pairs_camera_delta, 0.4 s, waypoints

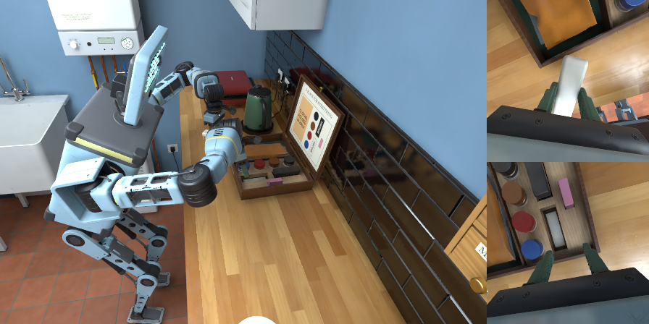R 6 28 1227, 25 72 64, 18 62 -77, 57. L -132 -129 1410, -4 79 61, -41 55 -73, 39. Base. Camera 885, 3 -79 -62

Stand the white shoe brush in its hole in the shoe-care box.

R: position x=-63 y=+60 z=-89 rotation rx=-1.4 ry=-5.1 rz=+5.4 | L: position x=+97 y=+65 z=-83 rotation rx=+0.5 ry=-15.3 rz=-12.5 grip=-10 | base forward=+0 left=+0 turn_left=+0.0
